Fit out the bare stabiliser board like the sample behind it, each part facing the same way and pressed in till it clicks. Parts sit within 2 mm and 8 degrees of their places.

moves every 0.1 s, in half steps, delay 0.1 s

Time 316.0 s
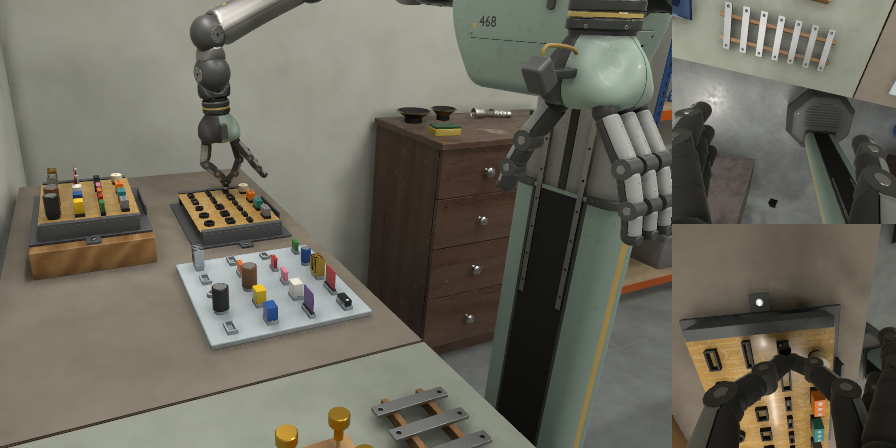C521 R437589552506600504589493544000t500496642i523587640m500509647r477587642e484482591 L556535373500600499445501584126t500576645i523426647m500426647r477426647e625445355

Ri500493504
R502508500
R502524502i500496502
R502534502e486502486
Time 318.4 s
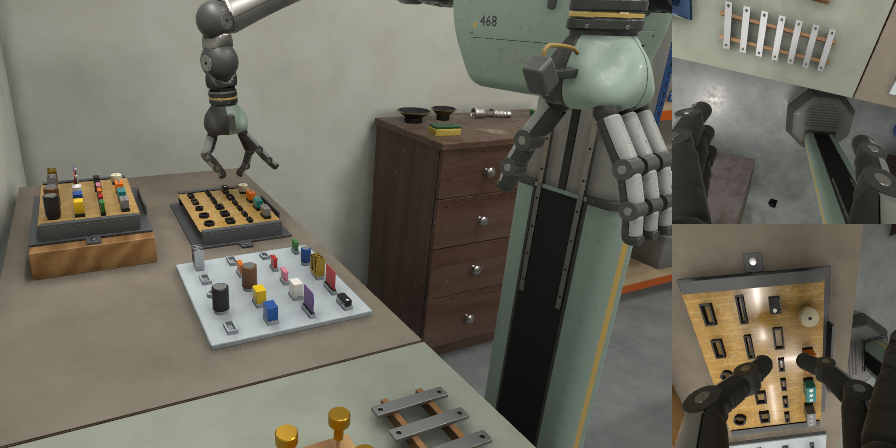C521 R446581538505600504589493544027t500477644i523597635m500522647r477595636e482480588 L556535373500600499445501584126t500576645i523426647m500426647r477426647e625445355

R557492408i500507494e463490452 Le498498500
R557494410i500504496r500504497e463488446
R557496408t500501500i500503497r500504497
R557498410r500504496
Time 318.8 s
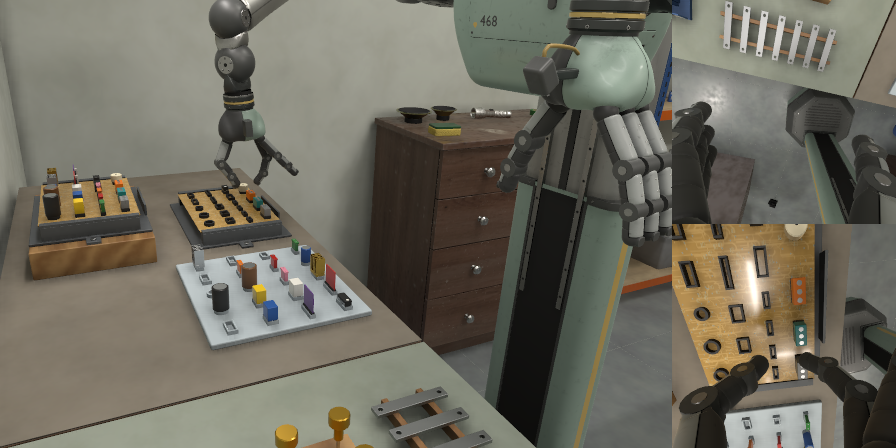C521 R458580518505600504589493544028t500476645i523601630m500522647r477599633e474478578 L556535373500600500445501584126t500576645i523426647m500426647r477426647e625445355

R556500408m500499499r500503497
R556502408502500500500r500504497
R555502410m500499500r500503498e462498408
R557502410r500504496
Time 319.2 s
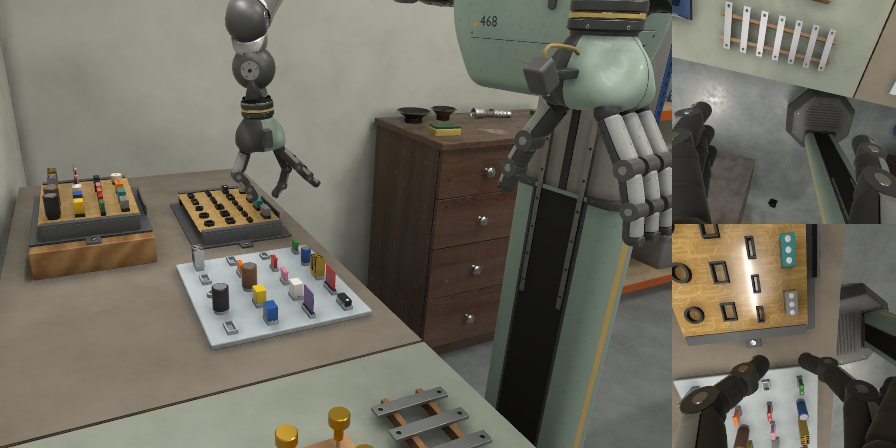C521 R470581498506600504589493544026t500477645i523603629m500521646r477601631e466478560 L556535373500600499445501584126t500576645i523426647m500426647r477426647e625445355

R555502410r500501499
R555506410r500502498
R555508410
R555508410e492510392
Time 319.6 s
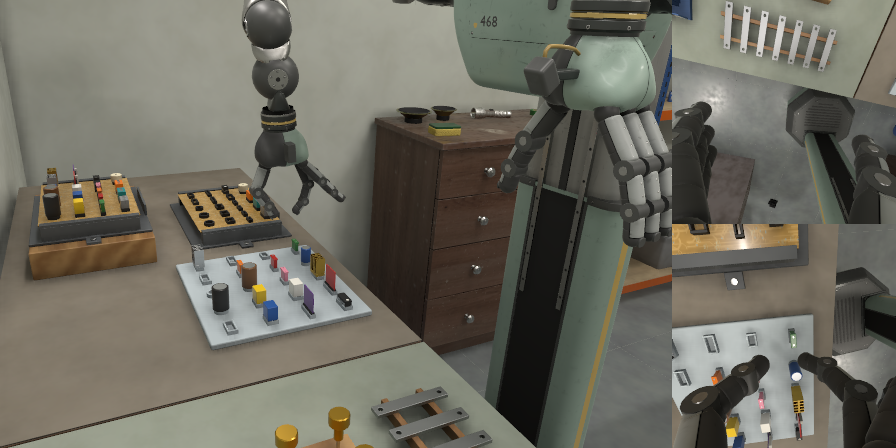C521 R483582479506600504589493544026t500477645i523603629m500521647r477601631e462480538 L556535373500600500445501584126t500576645i523426647m500426647r477426647e625445355

R553510410e500508391
R553510410500500500500
R553514412
R551516415
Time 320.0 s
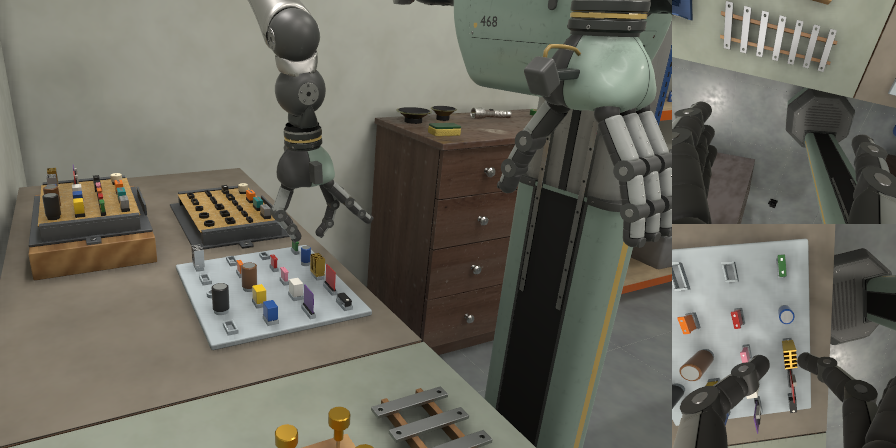C521 R495584459506600504589492544026t500477645i523603629m500521647r477601631e463483515 L556535373500600500445500584126t500576645i523426647m500426647r477426647e625445355

R551522415
R548526419
R538528437
R528532454
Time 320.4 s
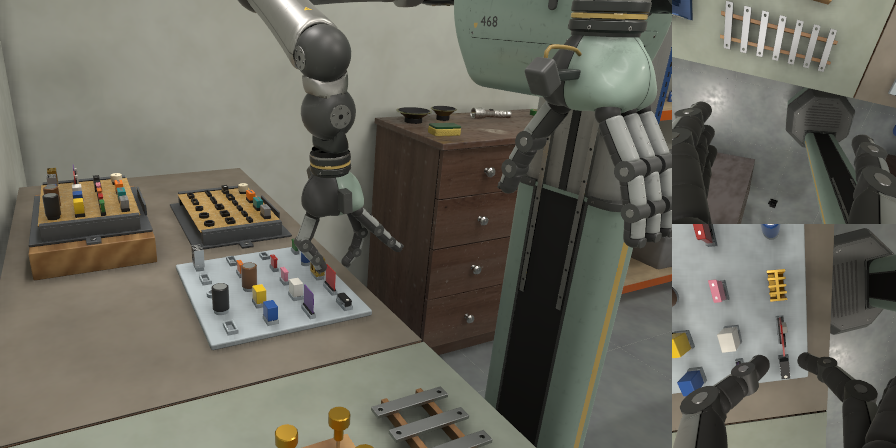C521 R506590441507600504589492544026t500477645i523603629m500521647r477601631e470489496 L556535373500600500445500584126t500576645i523426647m500426647r477426647e625445355

R513530478
R503526496
R500514502
hold
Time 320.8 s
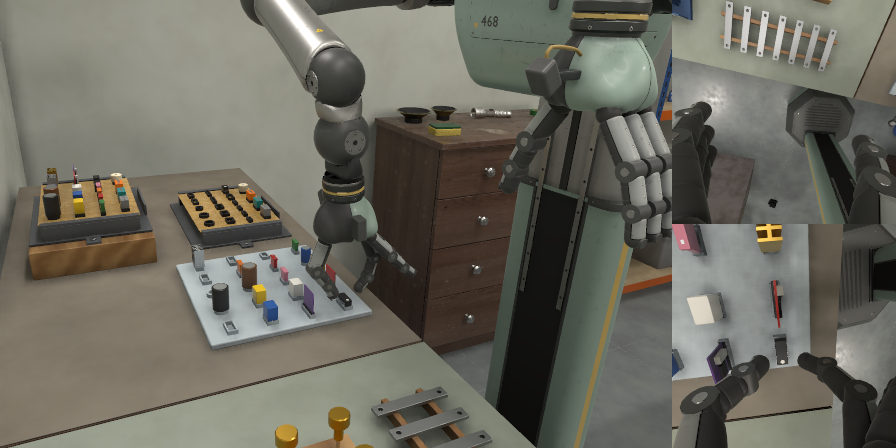C521 R509596436507600504589492544026t500477645i523603629m500521647r477601631e472493493 L556535373500600500445500584126t500576645i523426647m500426647r477426647e625445355

hold
hold
hold
hold
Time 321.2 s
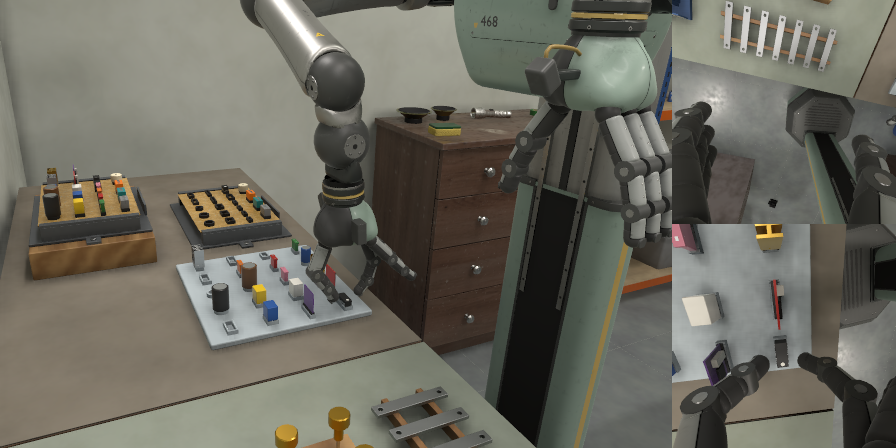C521 R509596436507600504589492544026t500477645i523603629m500521647r477601631e472493493 L556535373500600500445500584126t500576645i523426647m500426647r477426647e625445355

R499500506
hold
hold
hold
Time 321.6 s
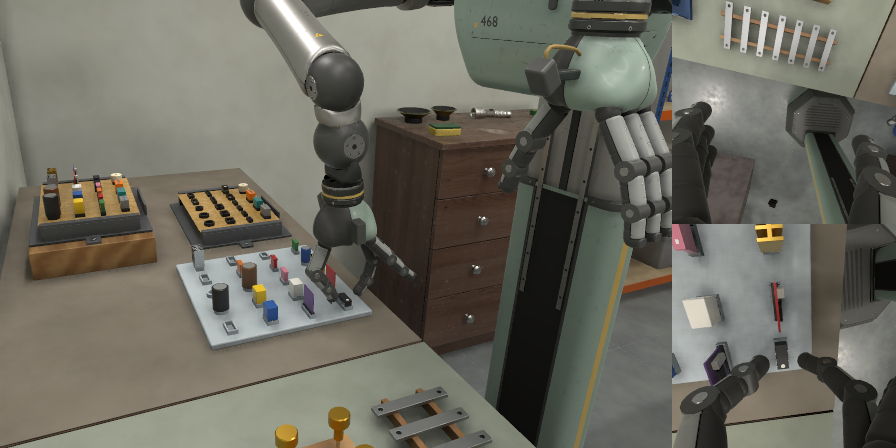C521 R509596436507600504589492544026t500477645i523603629m500521647r477601631e472493493 L556535373500600500445500584126t500576645i523426647m500426647r477426647e625445355

R499504504t500503500m500496500r500502498e501496496
R497508506t500504500m500494500
R497510506
R499508504t500504501m500494500r500502498
Rt500504501m500494500
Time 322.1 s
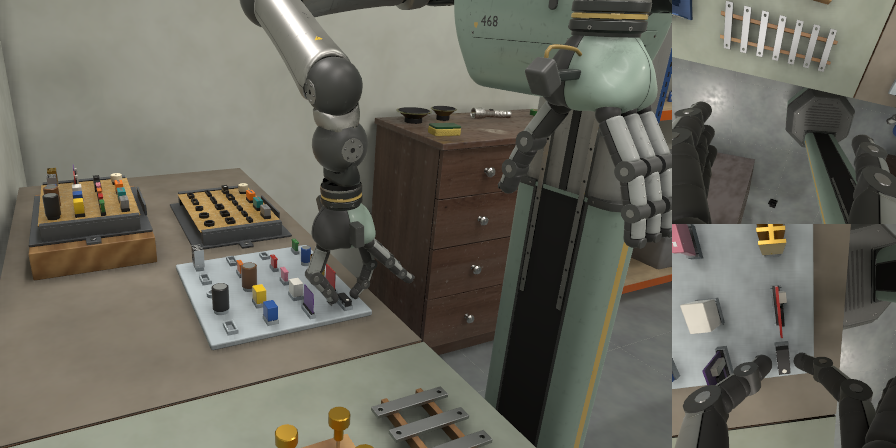C521 R508598437507600504589492544018t500480645i523603629m500516647r477601631e472493493 L556535373500600500445500584126t500576645i523426647m500426647r477426647e625445355

R500500502t500504500m500494500
Rt500506500m500494500
Rt500506500m500499500
R500500502t500506500m500500499
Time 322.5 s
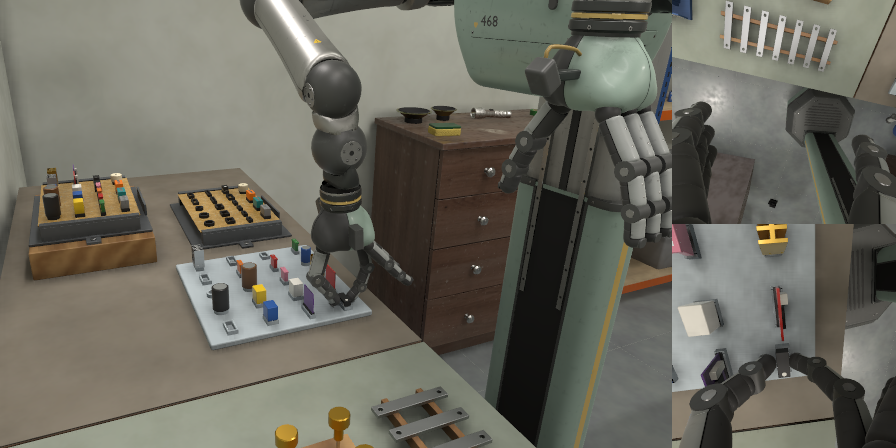C521 R508599437507600504589492544010t500485645i523603629m500512648r477600631e472493493 L556535373500600500445500584126t500576645i523426647m500426647r477426647e625445355

Rt500508496i500498502m500485493r500501499
Rt500515492i500494505m500471485r500498501
Rt500520488m500462477r500495504
R503492504t500529482i500494505m500454465r500494504
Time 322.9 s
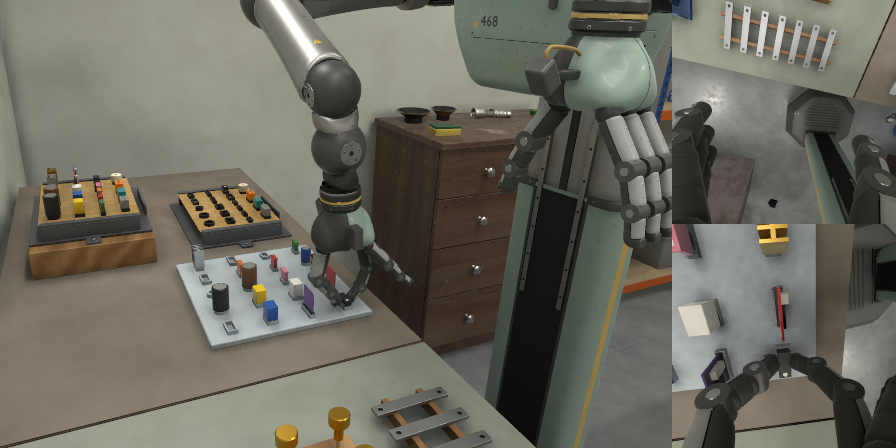C521 R508599437507600504589492544006t500487645i523600632m500510647r477597634e472493493 L556535373500600500445500584126t500576645i523426647m500426647r477426647e625445355

R501482504t500532479i500494505m500452461r500496503
R501466504i500494505m500452460r500497502
R499450506i500493505
R489440524i500494504
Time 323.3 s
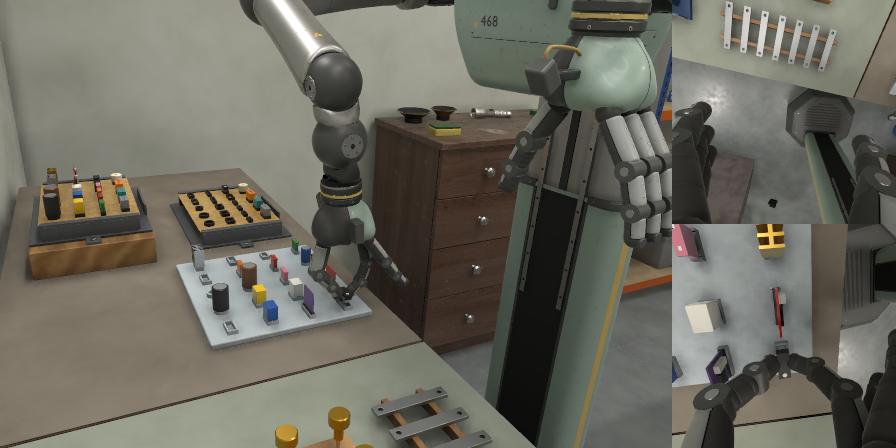C521 R508594437507600504589492544005t500488644i523593637m500510646r477589640e471490494 L556535373500600500445500584126t500576645i523426647m500426647r477426647e625445355

R472438550r500501499e474444550
R457448574i500496502e471436568 Le496498501
R451462589i500496502e471450587
R448474596i500496502
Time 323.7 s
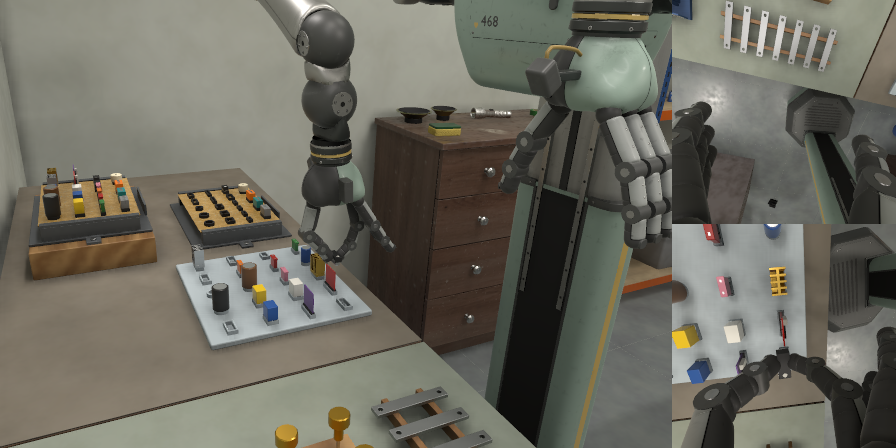C521 R501582449506600504589493544005t500488644i523587641m500510646r477585643e465478509 L556535373500600500445500584126t500576645i523426647m500426647r477426647e625445355

R444480598i500495502
R446486596
R444490598i500495502
R444494598i500496502
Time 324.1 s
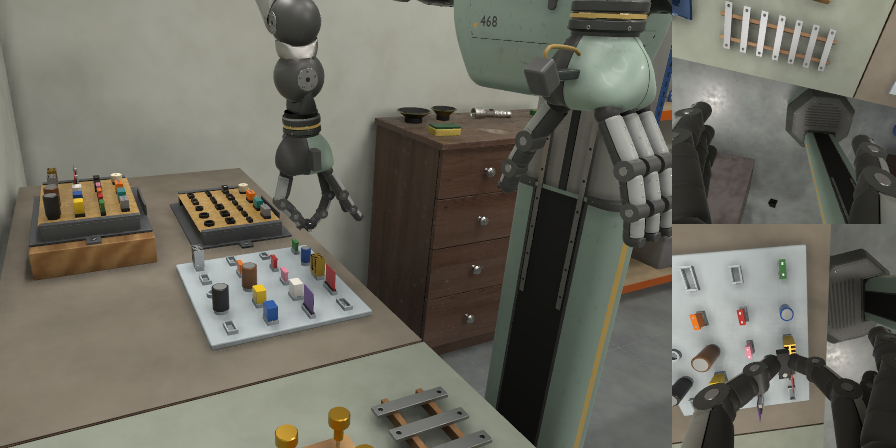C521 R488578469506600504589493544005t500488644i523581643m500510646r477584643e462475533 L556535373500600500445500584126t500576645i523426647m500426647r477426647e625445355

R444496598e510490604
R444498598e517492597
R446502596e522500590
R444504596e526502591
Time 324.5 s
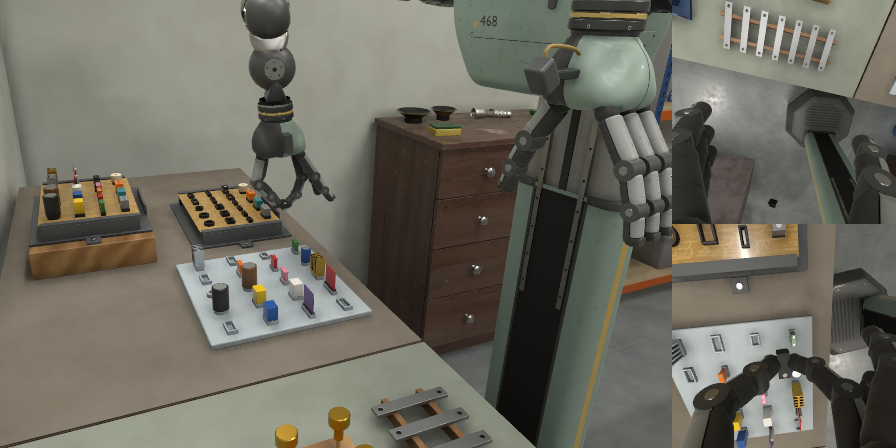C521 R475578490506600504589493544005t500488644i523578645m500510646r477584643e465474556 L556535373500600500445500584126t500576645i523426647m500426647r477426647e625445355

R444504596
R444506596
R444508596
R444510598
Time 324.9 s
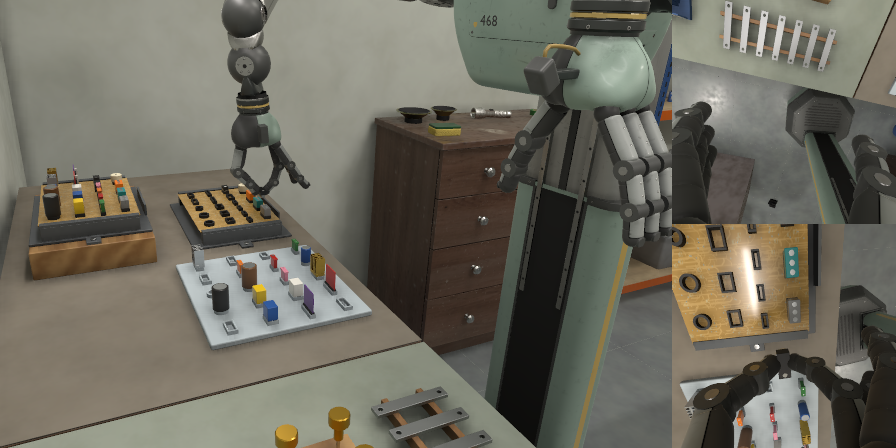C521 R462579510506600505589492544005t500488644i523578645m500510646r477584643e472476574 L556535373500600500445500584126t500576645i523426647m500426647r477426647e625445355

R444512596
R445516592
R445520590
R454522581
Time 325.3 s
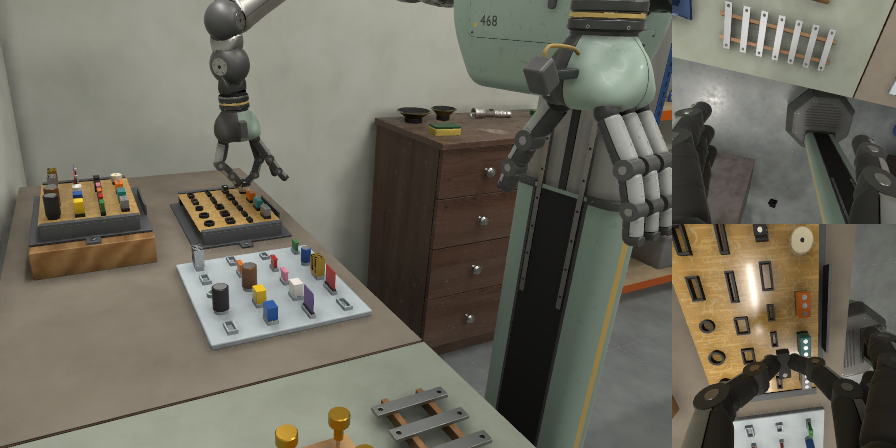C521 R449583531506600505589492544005t500488644i523578645m500510646r477584643e479478585 L556535373500600500445500584126t500576645i523426647m500426647r477426647e625445355

R466524561
R477526539
R490524517
R499516504
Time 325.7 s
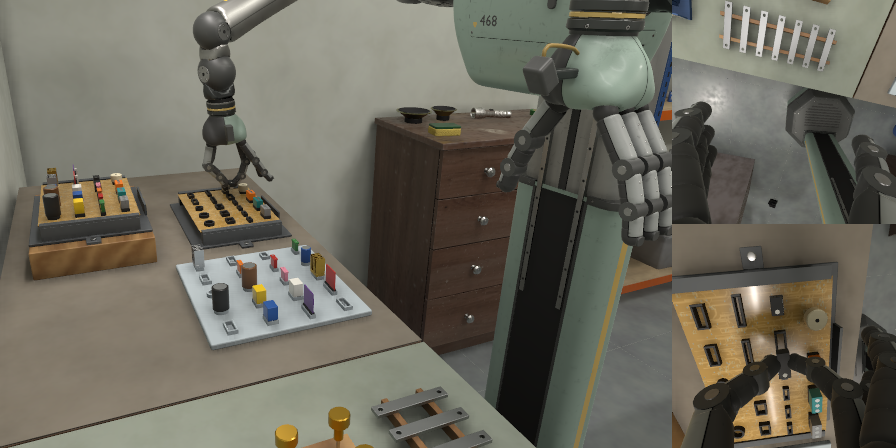C521 R442589542507600505589492544005t500488644i523578645m500510646r477584643e480480586 L556535374500600499445501584126t500576645i523426647m500426647r477426647e625445355

R502506500
hold
hold
hold
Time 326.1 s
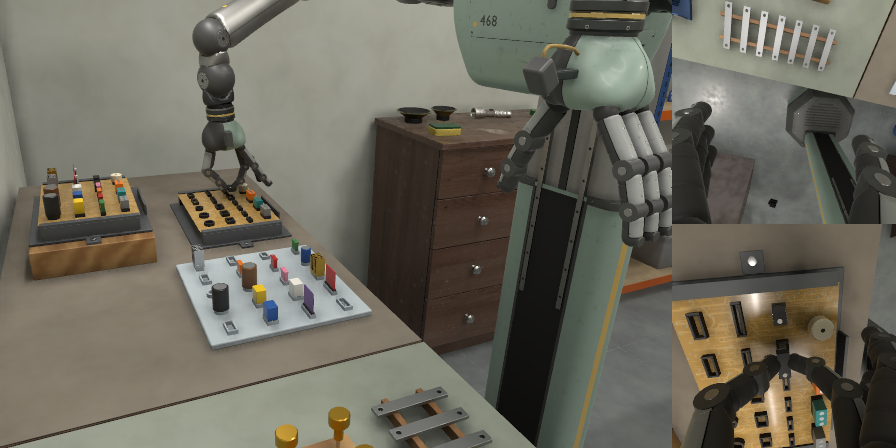C521 R442590543506600506589492544005t500488644i523578645m500510646r477584643e480480586 L556535373500600500445501584126t500576645i523426647m500426647r477426647e625445355

hold
R504498497
hold
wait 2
R502502500
